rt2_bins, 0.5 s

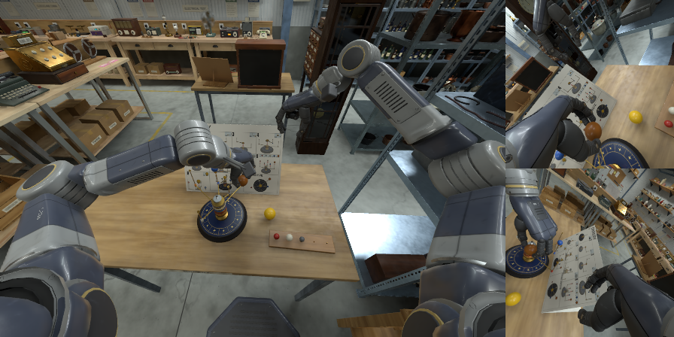R 582 -99 1172, 0 0 -100, 45 89 0, 38, tips 15 20 124, 24 73 125, 6 73 125, -10 40 66, -21 39 60. L 451 50 1080, 1 0 -100, -86 51 -1, 30, tips 15 -23 124, 24 -68 125, 7 -69 125, -10 -42 59, -22 -41 54. Base. Camera 115 3 1483, 69 3 -73, 4 -100 0

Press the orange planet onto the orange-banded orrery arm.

0 128 128 128 128 128 128 155 128 128 128 128 128 128 128 128 128 128 128 128 128 128 128 166 217 135 129 128 128 214 128 128 128 128 128 128 128 128 128 128 128 128 128 128 128 128 128 128
